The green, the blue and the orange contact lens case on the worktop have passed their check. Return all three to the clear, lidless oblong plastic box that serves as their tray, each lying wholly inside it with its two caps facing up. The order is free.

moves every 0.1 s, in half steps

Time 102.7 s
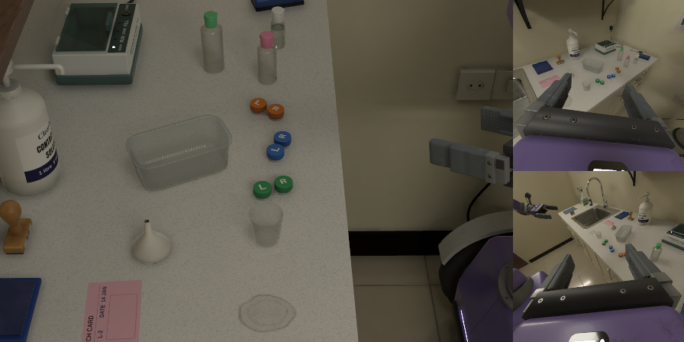C543 R557655584452528417414507551094e639588619 L552664431431528567571513569094e622606446

L500500500500500500460
L489510512498494495460
L472528530497486485460
L457540545497480477464
L451544551496476475500
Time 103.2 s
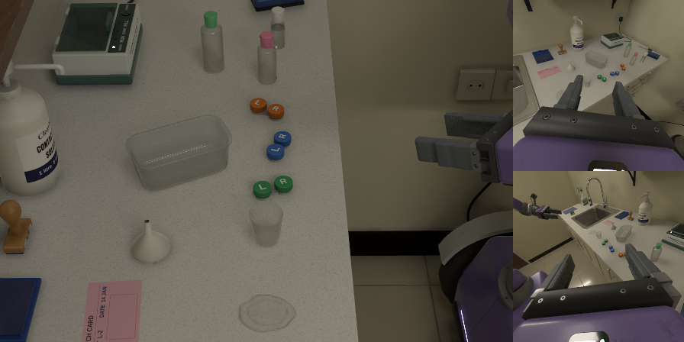C543 R557655584452528417414507551094e639588619 L545671438428537558564506576054e622603450

L449546550496474475500
L451548551496474475500
L451548551494474474500
L451548551494474474500
L451550551495474472500
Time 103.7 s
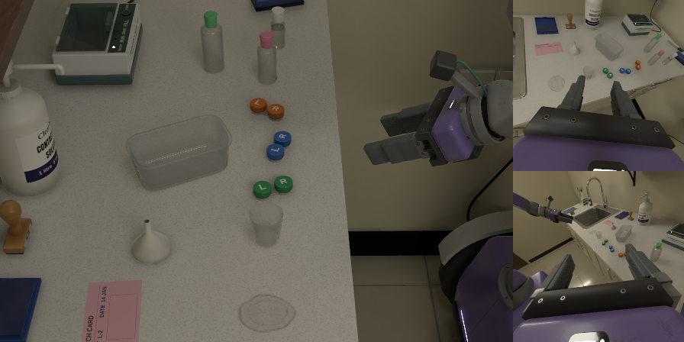C543 R557655584452528417414507551094e639588619 L531684452427557539545496589048e620598457

L449550550495474472500
L450550548494474474500
L452552549496474475500
L454552550496474475500
L452552549494474474500
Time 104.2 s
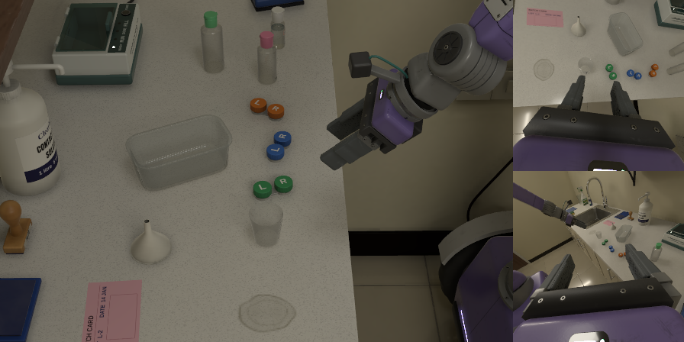C543 R557655584452528417414507551094e639588619 L518698466437575520520492598048e609600461

L453552547494474474500
L456548546495476476500
L459548546497476477500
L457550545497476476500
L454554545496476475500
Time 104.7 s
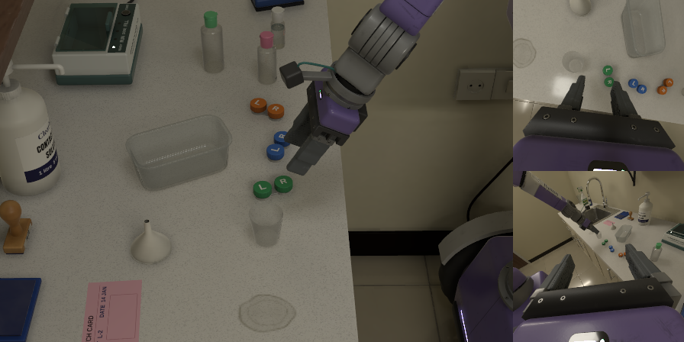C543 R557655584452528417415507551094e639588619 L506712478454589504497493600048e586605488

L455554544494474474500
L462554539495476476500
L473548528496480482500
L483538514496484486500
L491522504
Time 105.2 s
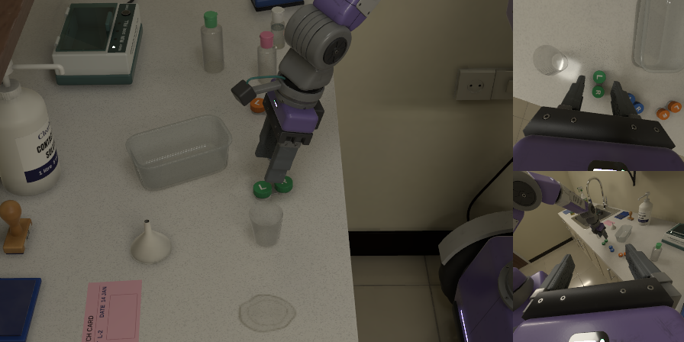C543 R557655584452528417414507551094e639588619 L498725486471595493478500598048e571624515

L496510503
hold
L502500501501500498500
L500500500
hold
